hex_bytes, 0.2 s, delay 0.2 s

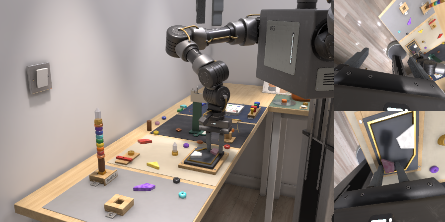R 174 502 1145, 1 100 0, -90 1 43, 34. L 94 24 785, 0 100 0, -18 0 98, 110. Base. Camera 542, 0 29 96, 100 1 0

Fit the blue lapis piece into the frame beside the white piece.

79B9287187FC802915716800800800800800800000800800800
